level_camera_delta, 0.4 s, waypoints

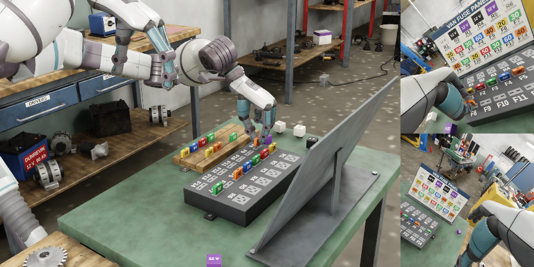R -122 255 850, 0 100 0, 81 0 -59, 119, tips 21 -14 152, 30 130 154, 6 130 155. L 136 541 1142, 5 100 -4, -88 6 47, 0, tips 22 -46 152, 26 -69 155, 9 -56 78. Base. Camera 620, -2 42 91, 100 5 0

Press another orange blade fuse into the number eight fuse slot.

R501500500500500500500 L500515500500500500500t508460480i508541476m500501502
